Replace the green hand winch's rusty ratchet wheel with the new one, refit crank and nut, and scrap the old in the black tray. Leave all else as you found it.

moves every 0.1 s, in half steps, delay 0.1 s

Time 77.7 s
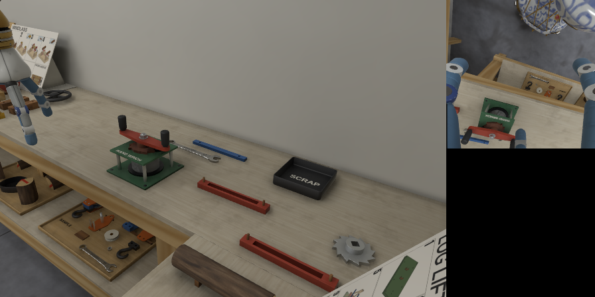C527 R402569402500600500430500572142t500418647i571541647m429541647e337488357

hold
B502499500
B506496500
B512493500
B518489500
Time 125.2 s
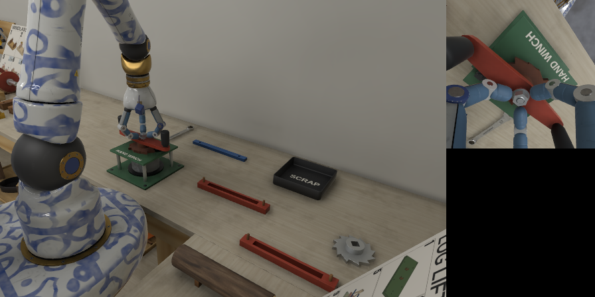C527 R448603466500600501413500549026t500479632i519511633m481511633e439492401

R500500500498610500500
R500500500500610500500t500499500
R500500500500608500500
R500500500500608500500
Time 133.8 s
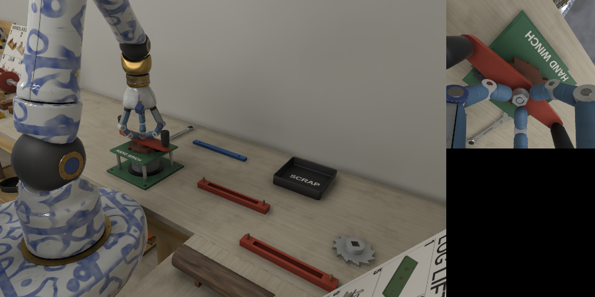C527 R448603466501600500413500549027t500479632i519511633m481511633e439492401

R500500500500610500500
R500500500500610500500
R500500500500608502500
R500500500500608502500
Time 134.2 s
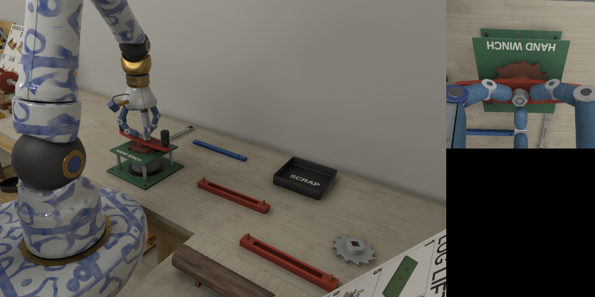C527 R448603466501600500473500596027t500479632i519511633m481511633e437492402

R500500500498610500500
R500500500498610500500
R500500500500610500500
R500498500500608500500
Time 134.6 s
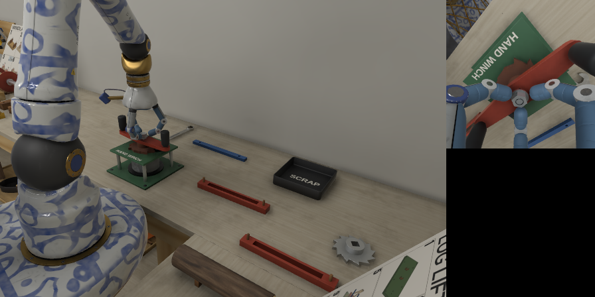C527 R448603466500600499550501587027t500479632i519511633m481511633e436492403

R500498500500608500500
R500500500500608500500
R502500500500610500500
R500500500500610500500
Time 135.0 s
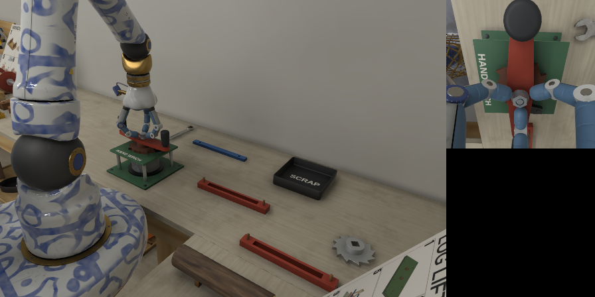C527 R448603466500600499597500526027t500479632i519511633m481511633e434492403

R500500500500608500500
R500500500500608500500
R500500498500610500500
R500500498500610500500
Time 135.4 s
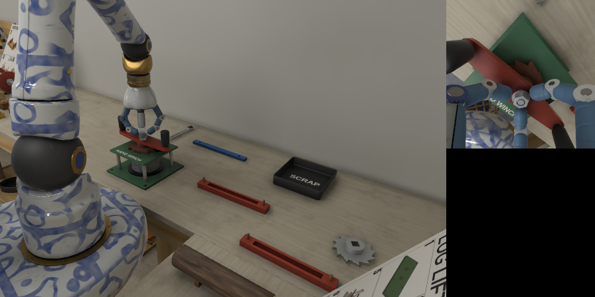C527 R448603466499600500586500450027t500479632i519511633m481511633e433492403

R500498500500602500500
R500498500500564500500
R500500500500524500500
hold
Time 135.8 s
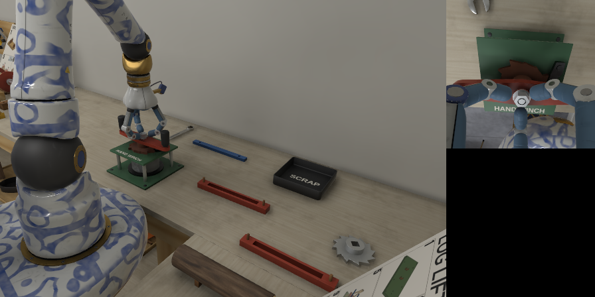C527 R448603466499600500545500410027t500479632i519511633m481511633e432492403

Rt500503501i497499500m503498500
Rt500506501i495498500m505497500
Rt500505500
Rt500505500i495497500m505497500
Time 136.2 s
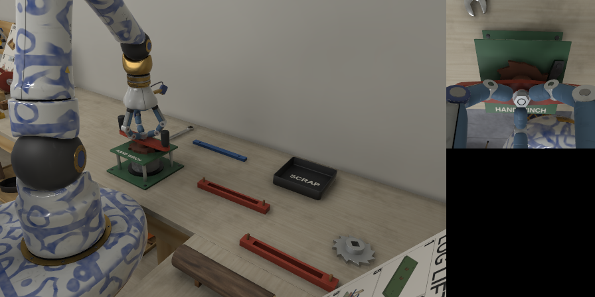C527 R448603466499600500544500410020t500483633i516509633m484509633e432492403

Rt500504500i500499500m505497500
Rt500499500i499499499m501499499
Rt500503496i493496495m507496494
Rt500507494i488493492m511493491
R500500500500494500500i488493492m512493491
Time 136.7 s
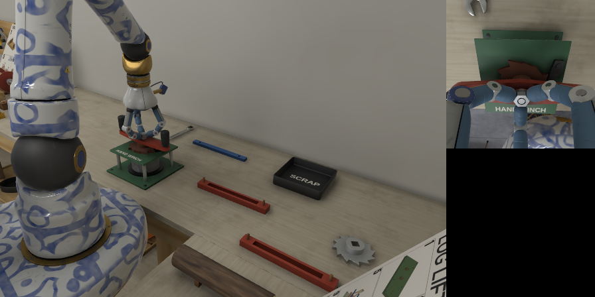C527 R448603466499600500544500410017t500484633i515509633m485508634e432492403

R500498500500456500500
R500498500500414500500m513493491
R500498500500394500500t500508495i487492491m514493490
R500498500500390500500t500510493i486491489m515492488
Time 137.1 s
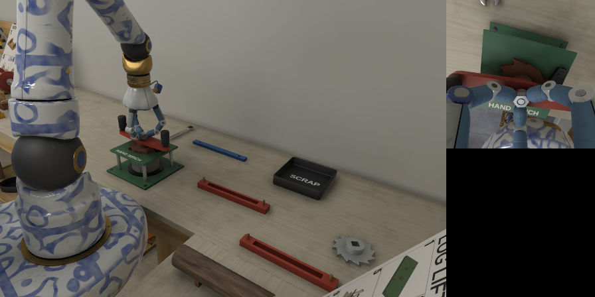C527 R448603466500600500576500435017t500484633i515509633m485508634e433492403

R500498500500388500500t500511493i485490488m517491487
R500498502502388500500
R500498502502388500500
R500498502500388500500
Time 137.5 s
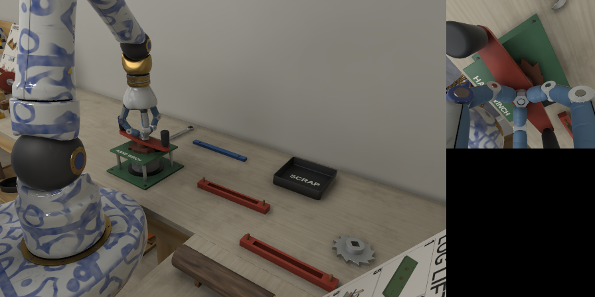C527 R448603466500600500600500510017t500484633i514509633m485508634e435492402

R500498502500388500500
R500498502500390500500
R500498502502390500500
R500498502500388500500
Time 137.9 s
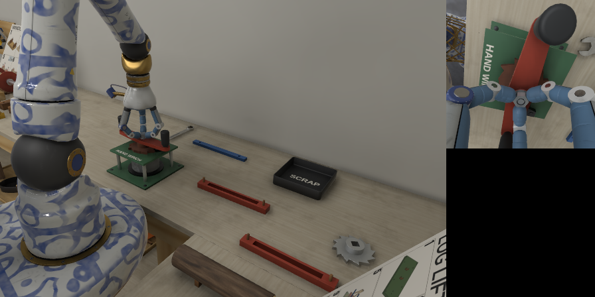C527 R448603466500600499562500578017t500484633i514509633m485507634e436492402

R500498502500388500500
R500498502500388500500
R500498502502388500500m518493486
R500500504502388500500
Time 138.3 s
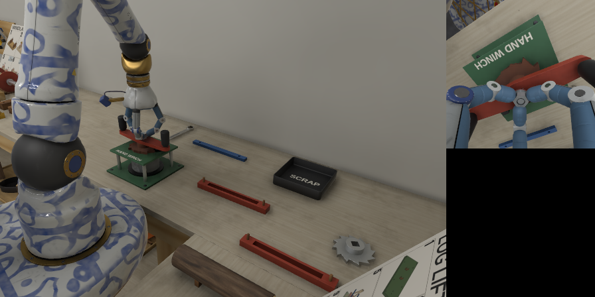C527 R449603466501600499486501599017t500484633i514509633m485507634e438492401

R498498504500388500500
R498498502500390500500
R498500502500390500500
R498500502500388500500
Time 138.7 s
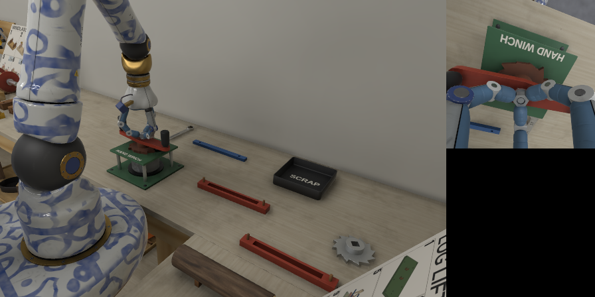C527 R449603466501600500419500559017t500484633i515508634m486508634e440492401

R498500502500388500500e502500500
R498500500502388500500
R498500500502388500500i483491486m515491487
R500500500500388500500
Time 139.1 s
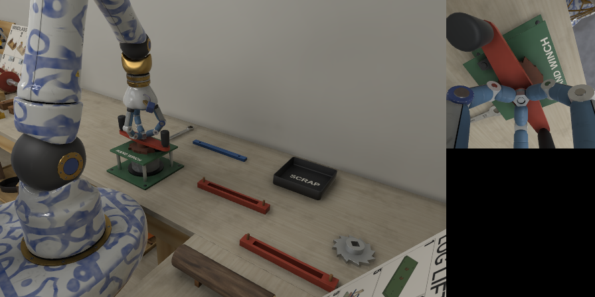C527 R449603466500600501402501482017t500484633i516507634m487508634e441492401

R500500500500388500500
R500500500500396500500
R500500500500434500500
hold
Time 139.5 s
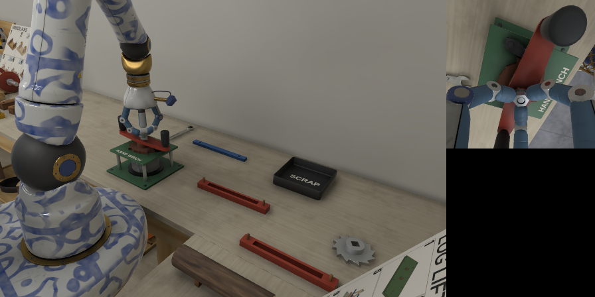C527 R448603466500600500441500419017t500484633i516508634m486508634e443492401

R500500500500496500500
hold
Rt500508494i486494490m512493491
R500500500500504500500t500503498i495498497m504497497
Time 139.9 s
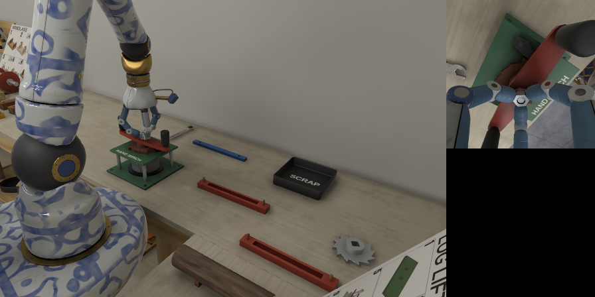C527 R448603466500600500445500417017t500484633i516508634m486508634e443492401

R500500500500508500500t500499500i501500500m499500500
R500500500500514500500t500498500i501501500m499501500
R500500500500524500500t500497500i502501500m498501500
R500500500500556500500t500496500i503502500m496502500
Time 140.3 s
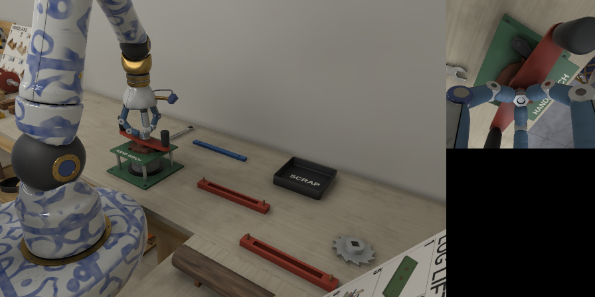C527 R448603466500600500438500421019t500483633i516508634m486509634e443492401

R500498500500588500500t500496500i503503500m495502500
R500498500500604500500i501502499m497502499
R500500500500608500500
R500500500500610502500
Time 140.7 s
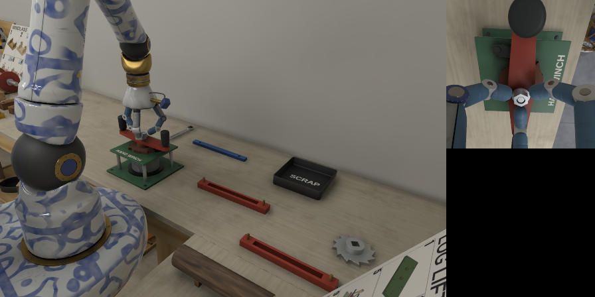C527 R448603466500600500404501472027t500479633i519510633m482511633e441492401

R500500500500610500500
R500500500500610500500
R500500500500608500500
R500498500500608500500
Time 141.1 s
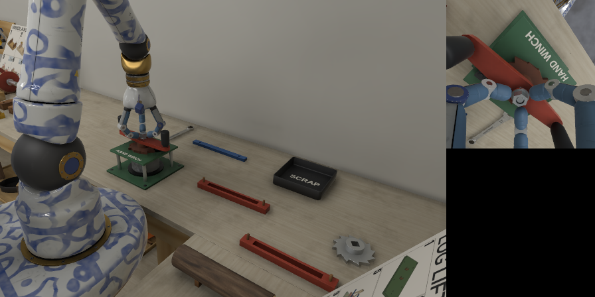C527 R448603466501600501413500549027t500478633i519510633m482511633e439492401

R500498500498610500500
R500500500500610502500
R500500500500608502500
R500500500500608500500
